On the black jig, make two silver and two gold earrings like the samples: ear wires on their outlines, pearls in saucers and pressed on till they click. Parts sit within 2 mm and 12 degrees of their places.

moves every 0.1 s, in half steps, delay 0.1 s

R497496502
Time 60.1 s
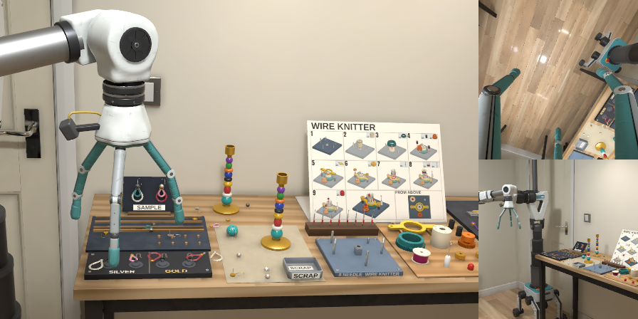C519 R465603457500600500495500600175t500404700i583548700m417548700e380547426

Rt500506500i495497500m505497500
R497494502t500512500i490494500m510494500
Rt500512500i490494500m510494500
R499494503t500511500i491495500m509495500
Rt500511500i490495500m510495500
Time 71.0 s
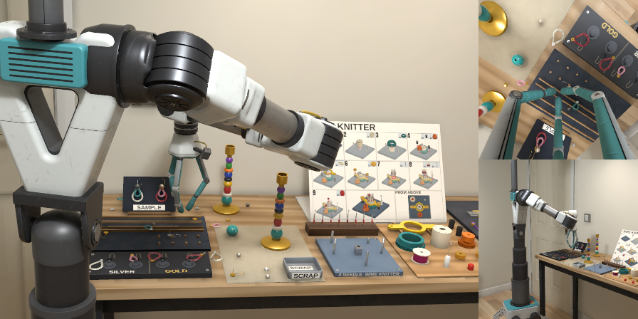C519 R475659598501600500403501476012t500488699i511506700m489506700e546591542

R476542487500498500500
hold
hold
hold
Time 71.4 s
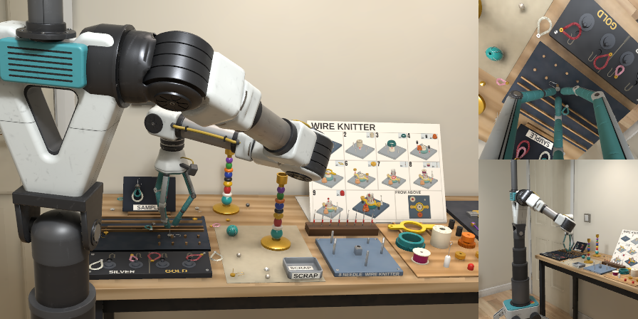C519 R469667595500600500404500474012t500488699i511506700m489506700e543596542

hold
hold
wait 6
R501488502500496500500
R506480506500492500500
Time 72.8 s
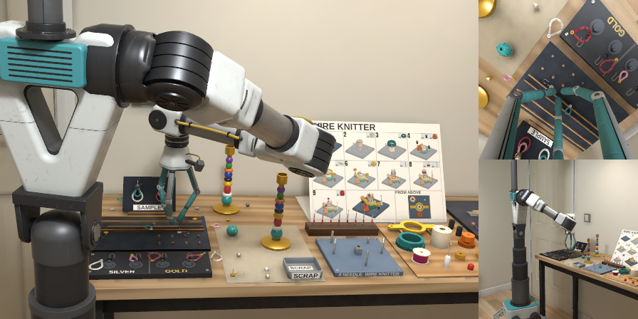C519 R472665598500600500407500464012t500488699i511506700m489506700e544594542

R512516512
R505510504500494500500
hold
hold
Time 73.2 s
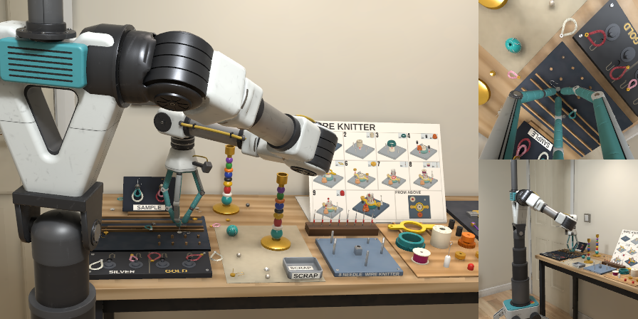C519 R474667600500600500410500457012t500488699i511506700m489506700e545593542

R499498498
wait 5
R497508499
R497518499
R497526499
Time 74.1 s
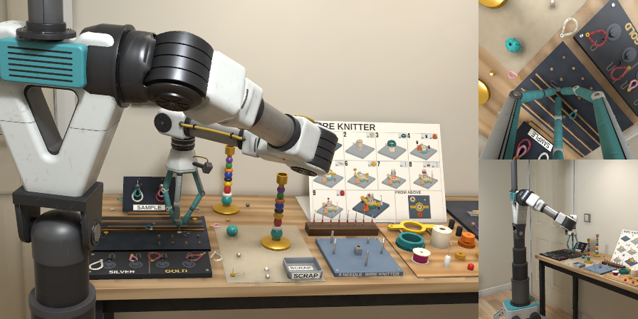C519 R475668600500600500410500457012t500488699i511506700m489506700e545593542

R497526499
R496518498
R496510498
hold
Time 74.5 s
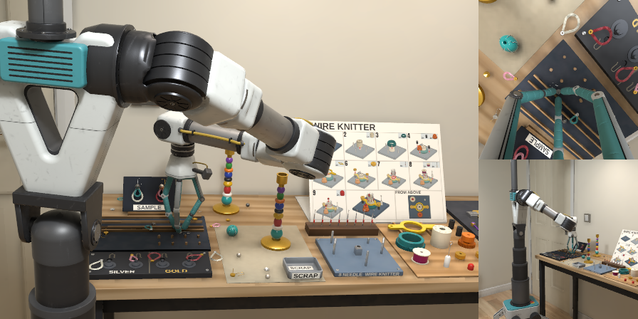C519 R474672600500600500410500457012t500488699i511506700m489506700e544595541

Rt500502500i497498500m503498500
Rt500505500i495497500m505497500
hold
Rt500505500i495497500m505497500
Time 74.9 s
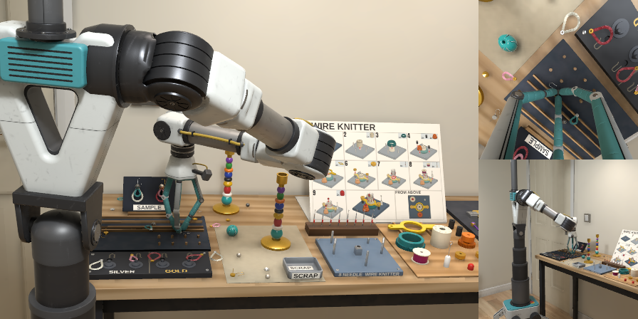C519 R474672600500600500410500457004t500492699i507504700m493504700e544595541

Rt500505500i496497500m504497500
Rt500501500i497498499m503498499
hold
hold
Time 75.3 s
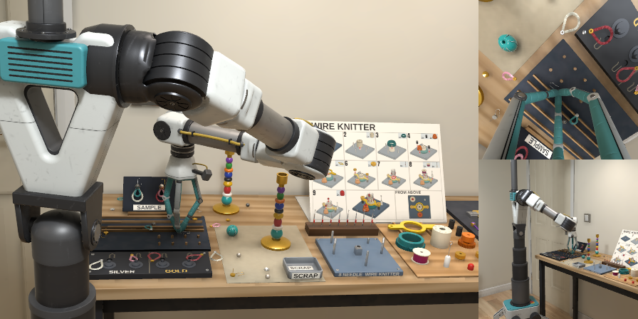C519 R474672600500600500410500457000t500494700i505503700m495503700e544595541

Ri499499499m501500499
Rt500502499
hold
R499496498
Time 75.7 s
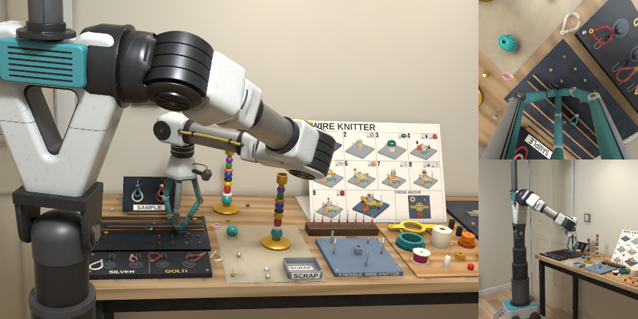C519 R474672600500600500410500457000t500494699i505503700m495503699e544595541

R497484499m501499499
R495472496500498500500i498499499
R485464483500486500500
R472464468500472500500
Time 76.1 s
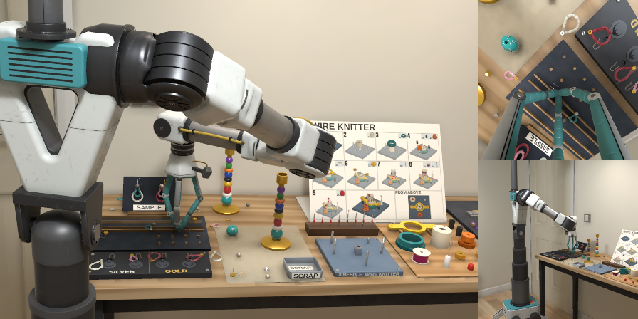C519 R474670600500600500410500457000t500494699i505503699m495503699e544594541

R455470448500452500500m502499500
R440478431500438500500e499490510
R429486421500426500500
R426490416500422500500
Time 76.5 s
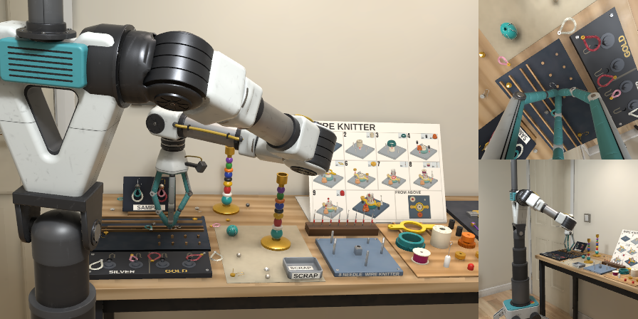C519 R467666592500600500424500435000t500494699i505503699m495503700e545593542

R424492412500420500500
R424494412500420500500
R425494414500420500500
R424496412498420501500
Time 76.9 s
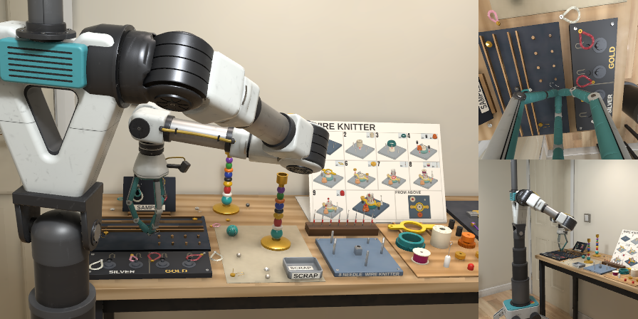C519 R456665579500600501458500409000t500494699i505503699m495503700e542594545

R425496414498420501500
R425498414498420501500i498500499
R430502418500424500500
R437508426500432500500
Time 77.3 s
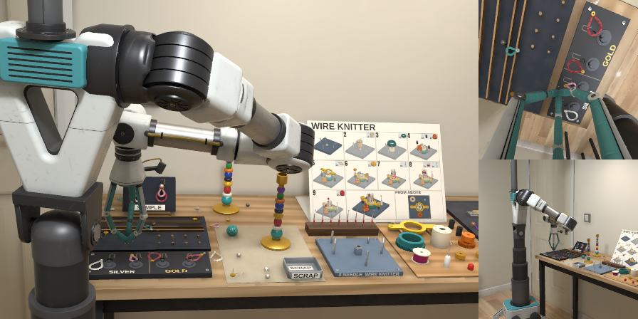C519 R445665566499600500500500400000t500494699i505503699m495503700e536596550

R453520444500450500500i499499500
R470530465500468500500
R484528481
hold
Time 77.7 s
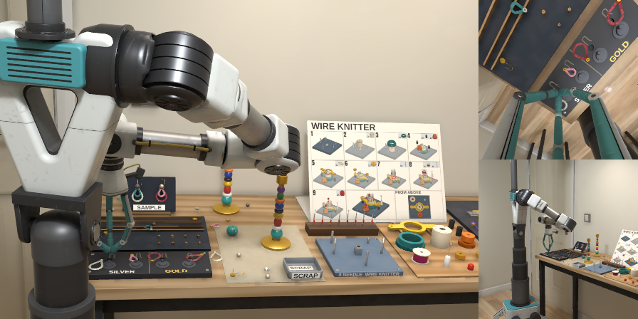C519 R438668558500600500527500404000t500494699i505503700m495503700e529598553

hold
hold
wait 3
Ri498498499
hold
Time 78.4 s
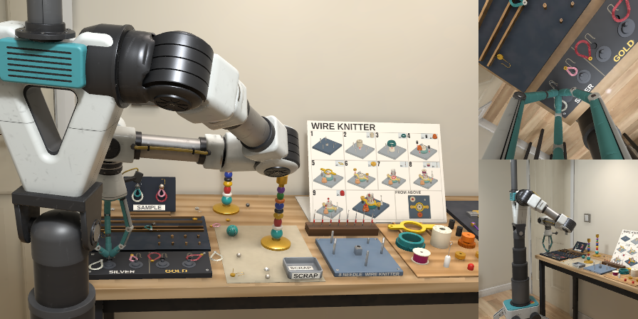C519 R437670557499600500529500404000t500494699i505503700m495503700e528599553

hold
hold
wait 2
R498502501502494499500
R499504503502490499500
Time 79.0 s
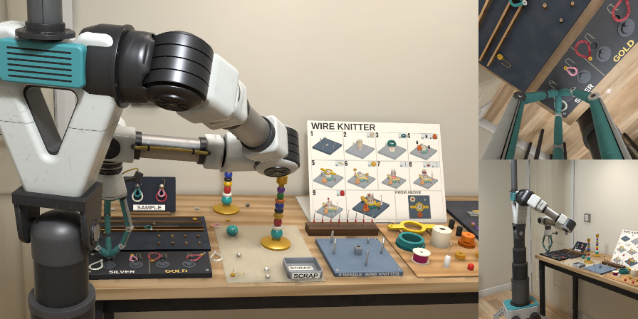C519 R437670557499600500529500404000t500494699i505503699m495503700e529599553

R500508504501486497500i498499499
R500512504500488500500
hold
R498506501500496500500
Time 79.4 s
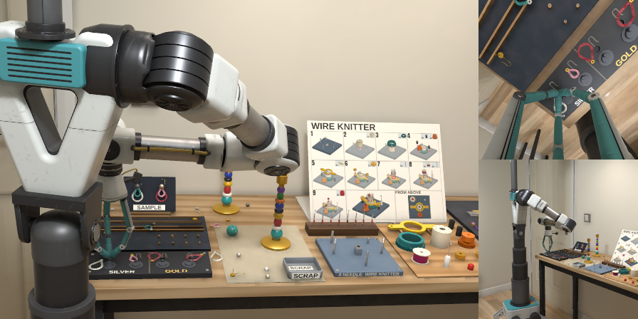C519 R438671558500600500534500406000t500494699i505503699m495503700e528599553

hold
hold
hold
Ri499500500m501499500
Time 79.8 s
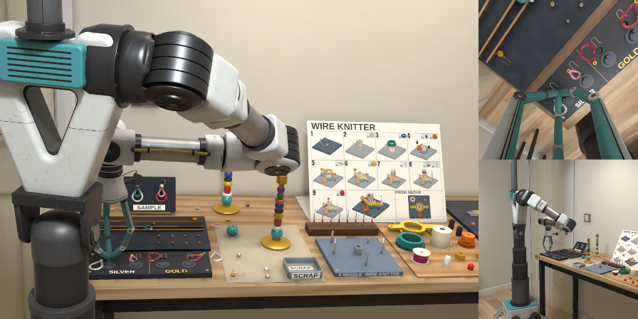C519 R438672558500600500536500407000t500494699i505503699m495503700e528599553

Rt500501500i499500500m501500500
Rt500499500i501500500m499500500
Rt500498500i502501500m498501500
Rt500497500i503501500
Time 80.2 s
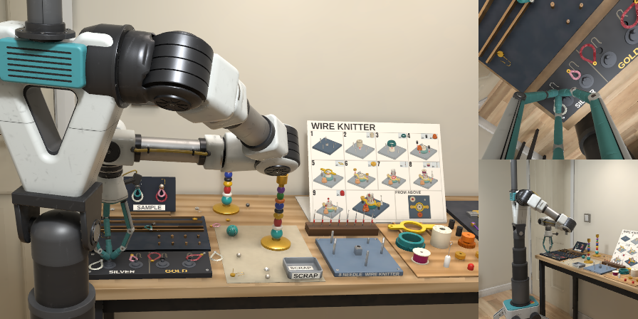C519 R438672558500600500536500407000t500494699i505503699m494504700e528599553

Rt500496500i503502500m497502500
Rt500496500i503502500m497502500
hold
hold
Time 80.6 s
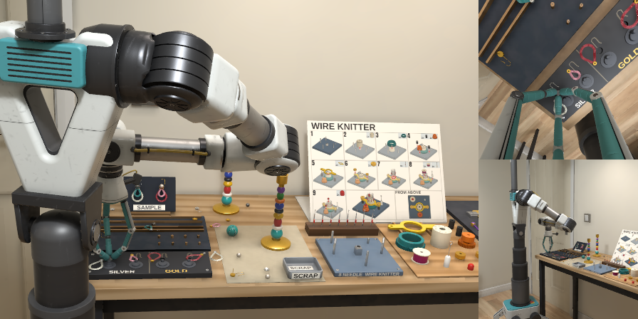C519 R438672558500600500536500407008t500489699i509505699m491505700e528599553

Ri501500500
R499490498m500500499
R499478498
R508466502500506500500
R526460508500514500500
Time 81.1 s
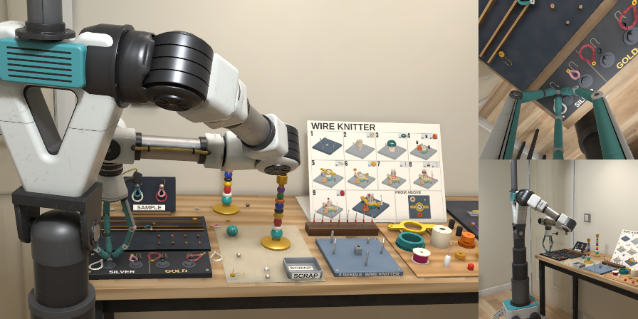C519 R438670558500600500536500407010t500488699i510506699m490506699e529598553

R552466518498528501500
R581476526498544501500
R606488532497556499500
R617494535497564499500
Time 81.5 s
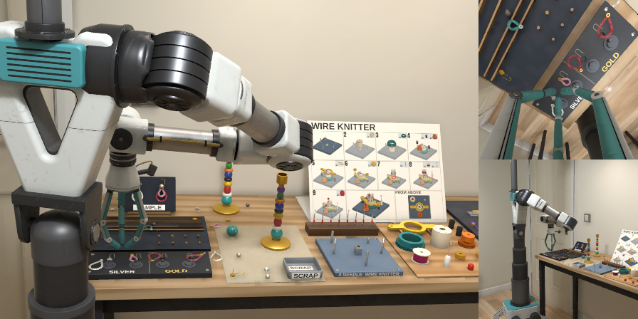C519 R446666561499600500520500402011t500488699i510506699m490506699e535595551

R622498532497566499500
R625498526497568499500
R626498516497568499500
R627498501497570499500
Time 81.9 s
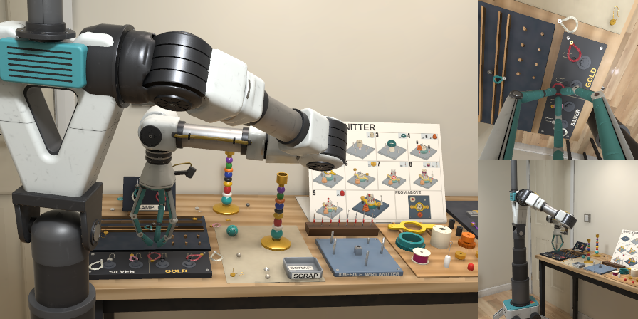C519 R468665567499600498480498402011t500488699i510506699m490506699e554587535

R626498488497570499500
R623498476498568497500
R620496463496568498500
R618496453496566498500
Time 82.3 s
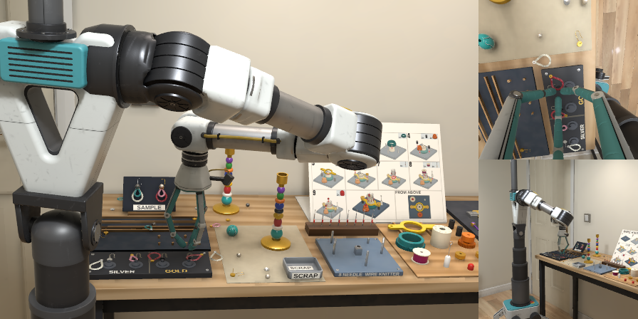C519 R486666565498600497449496414011t500488699i510506699m490506699e563581522

R614496448496564498500
R608498447498562497500
R589502454498552497500
R567508464499538498500
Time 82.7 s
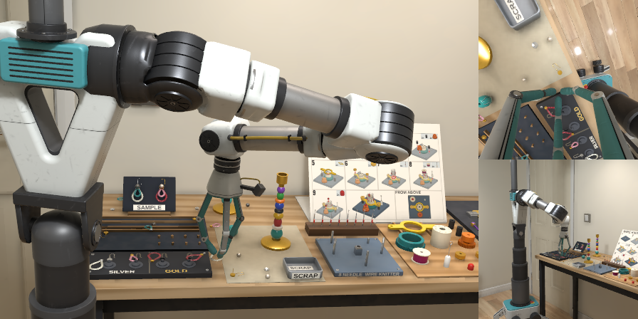C519 R504666557498600496423496437011t500488699i510506699m490506699e572571505

R542512477499524498500
hold
hold
hold
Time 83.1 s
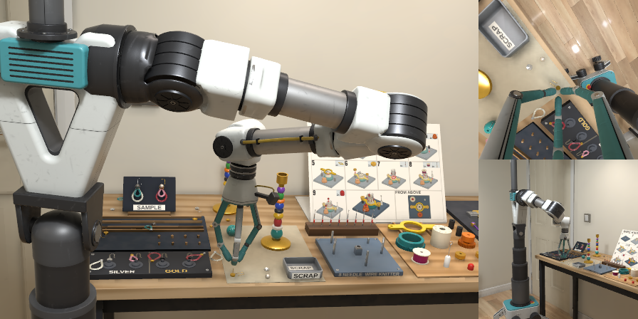C519 R511667554498600496415496448011t500488699i510506699m490506699e574565496

hold
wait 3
R495510499500502500500
R495524499
R493534497
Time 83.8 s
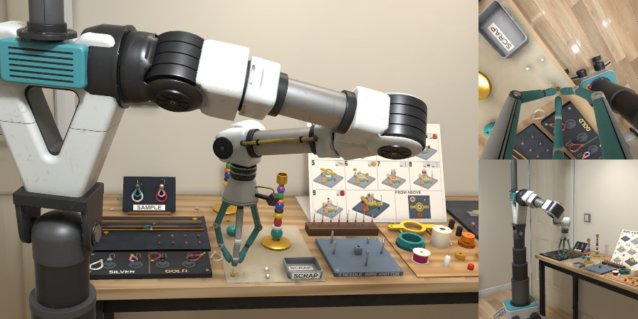C519 R511668553498600495414496449011t500488699i510506699m490506699e574565496

R496534498500500500500
R496524498
hold
hold
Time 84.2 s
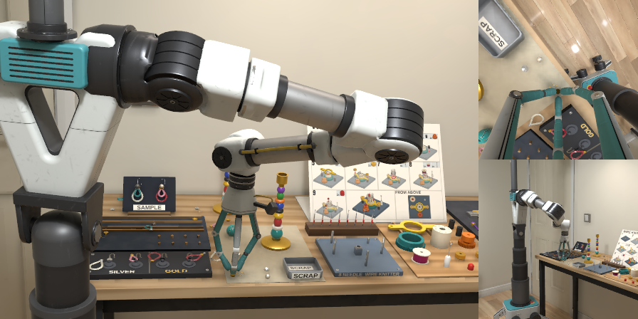C519 R511673553498600495414495449011t500488699i510506699m490506699e573568498

Rt500502500i498499500m502499500
Rt500505500i496498500m504498500
Ri496498500
Rt500505500i496498500m504498500
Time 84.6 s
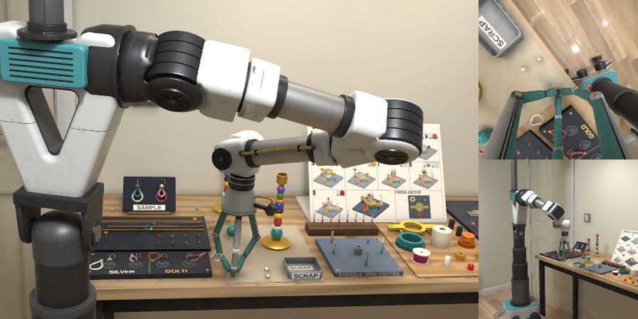C519 R511674553498600495414496449003t500493699i507504699m493504699e573568498

Rt500505500i496498500m504498500
Ri496498500m504498500
Rt500500499i498499499m501499499
hold
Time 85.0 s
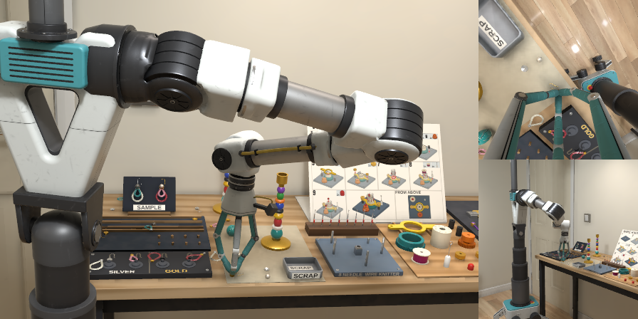C519 R511674553498600495414496449000t500496700i505503700m495503700e573568498

hold
Rt500501500
hold
Ri499499500
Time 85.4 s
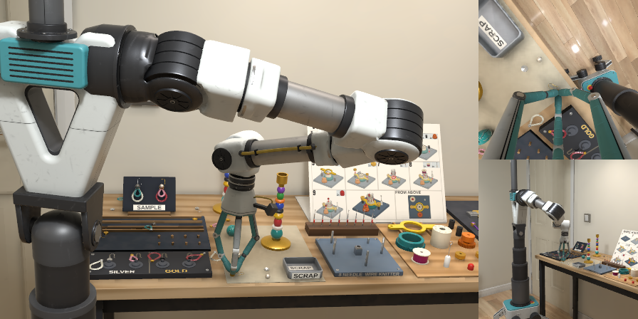C519 R511674553498600495414496449000t500494699i505503699m494503699e573568498

hold
hold
R497486499
R497474502500498500500
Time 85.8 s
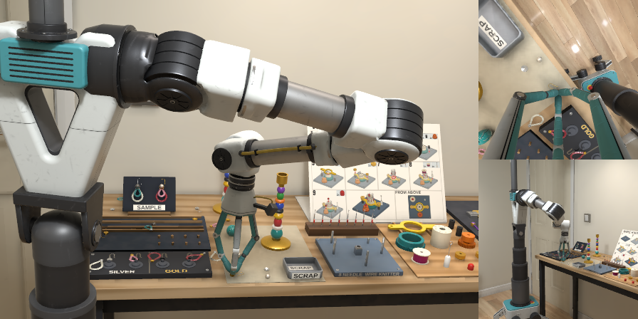C519 R511674553498600495414496449000t500494699i505503700m494503699e573568498

R489464521500490500500
R479462543501478502500
R464468573503462501500
R454476595503450501500e478532583
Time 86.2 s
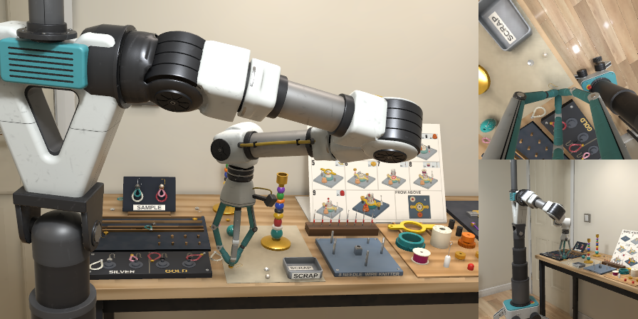C519 R509669557498600495418495443000t500494699i505503700m494503699e573568499

R444482606503440501500i498499499
R437484605504434500500
R424486587504428500500
R413486561504424500500i499500499
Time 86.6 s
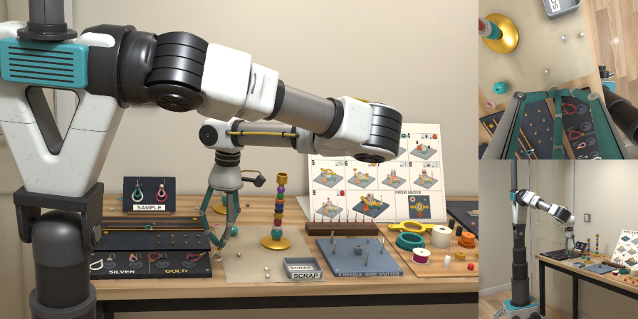C519 R501666573499600496440496420000t500494699i505503700m494503699e569574514

R403490521505422501500
R397492484505424501500
R395494449504428500500
R396496427504432500500
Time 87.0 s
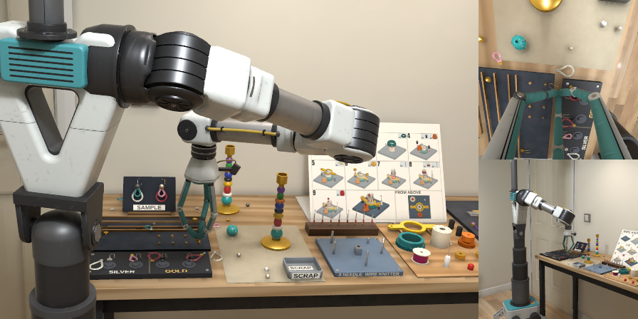C519 R486665577499600498478498403000t500494699i505503699m494503699e562579526

R403500420504438500500
R413506424503446501500
R435520441500460500500
R458532460500474500500
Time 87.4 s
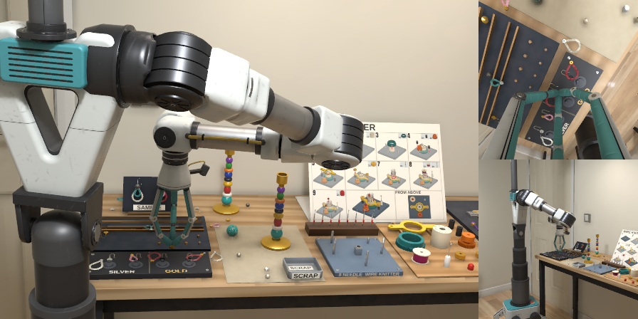C519 R472666566500600500511500401000t500494699i505503699m494503699e557585532

R479528480
hold
Ri499499500
hold
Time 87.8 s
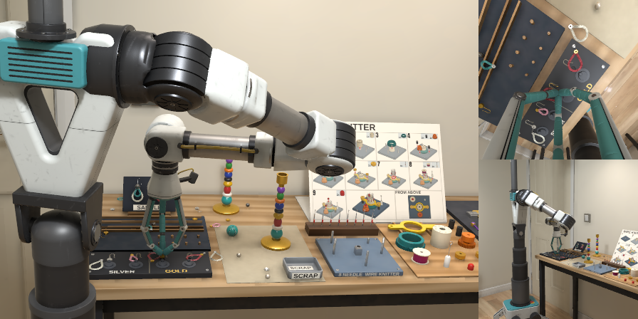C519 R468670562500600500519500402000t500494699i505503699m494503699e554589533

hold
hold
Ri498499499
hold
hold
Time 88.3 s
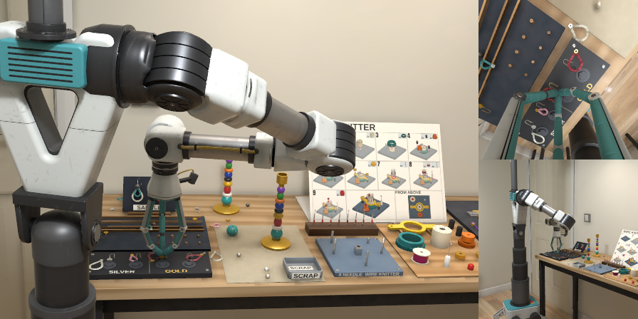C519 R468670562500600500519500402000t500494699i506503699m494503699e554589533

R497506499
R498512501
R498512501
hold
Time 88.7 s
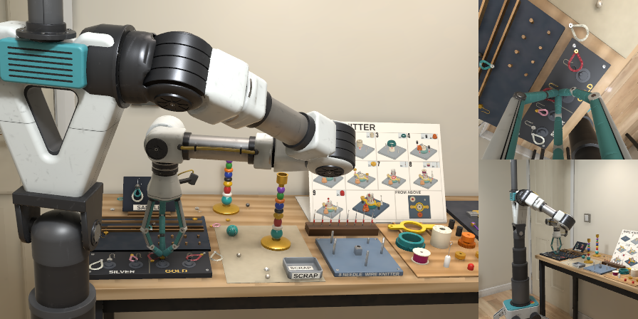C519 R468671562500600500519500402000t500494699i505503699m494503699e554590533

R499502498
R499500498
Ri499500500
hold
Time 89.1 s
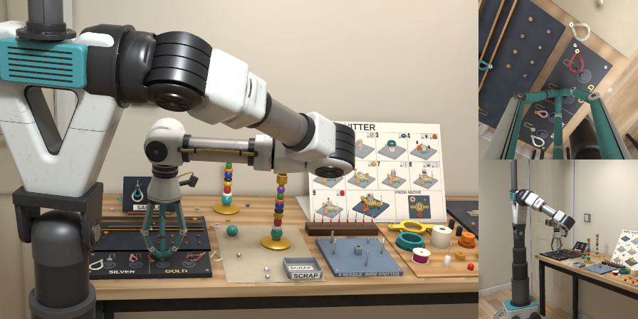C519 R468672563500600500519500402000t500494699i505503699m494503699e554590533

Rm501500500
hold
Rt500499500i500500499m499500500
Rt500498500i501500500m499501500
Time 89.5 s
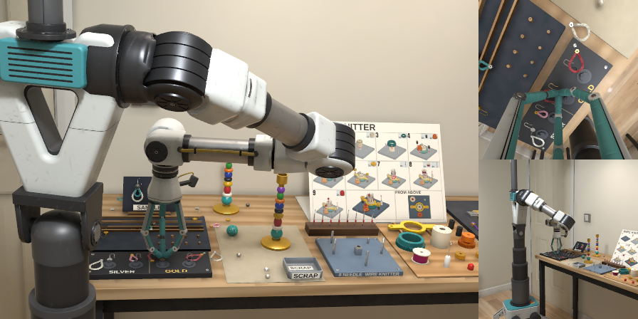C519 R468672563500600500519500402000t500494699i505503699m494504699e554590533

Rt500497500i502501500m498501500
Rt500497500i503501500m497501500
Rt500496500i504502500m497501500
Ri503502500m498501500
Rm499501500
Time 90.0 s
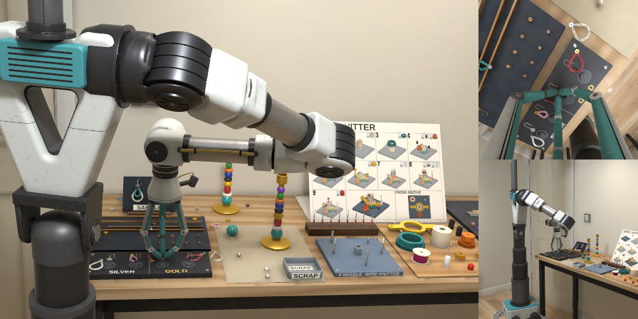C519 R468672563500600500519500402007t500490699i508504699m491505699e554590533

hold
R497496499
R497482499
R500468500500502500500t500498500i502501500m498501500
R509466507499524498500
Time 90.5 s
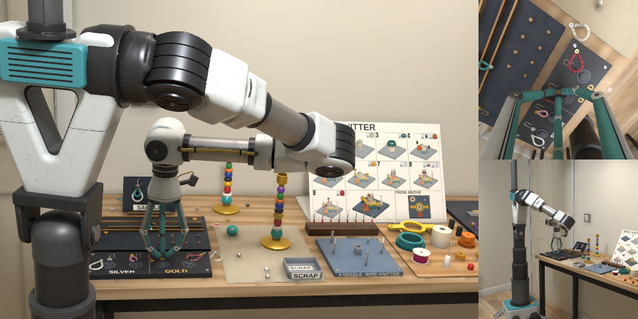C519 R468671563500600500519500402010t500488699i510506699m490506699e554590533

R522474513499548498500t500498500m498501500
R534484522498576497500
R545492529500596496500e521486476
R550496533499608494500
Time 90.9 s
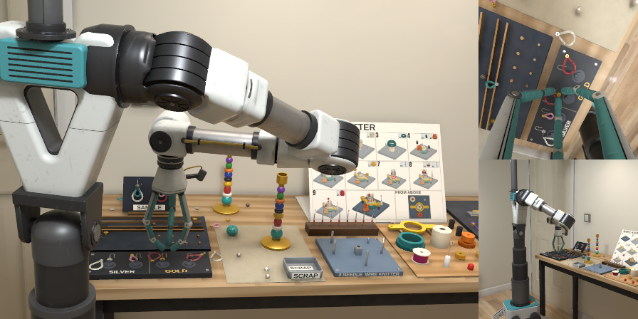C519 R472667565501600499492499400015t500486699i512507699m488507699e555588532

R554498535499614494500
R554498535500614493500
R554498535501616495500
R554498535503616493500
